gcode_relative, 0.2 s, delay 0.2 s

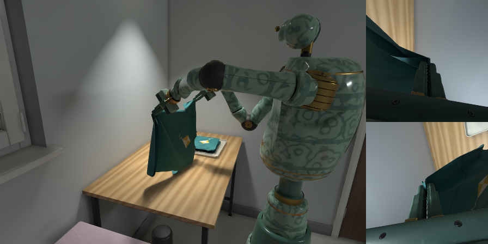R 528 -328 418, 72 -24 -65, -64 12 -76, 4. L 650 24 415, 73 -25 -64, 60 -21 77, 3. Base. Camera 243 1029 704, 25 -92 -30, -96 -26 2

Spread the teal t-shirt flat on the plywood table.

T1 G91 G1 X9.0 Y-4.8 Z13.9 A-0.8 B-1.1 C0.1 S6.2
T2 G91 G1 X11.0 Y-4.8 Z15.9 A-0.7 B-1.5 C-0.3 S0.4
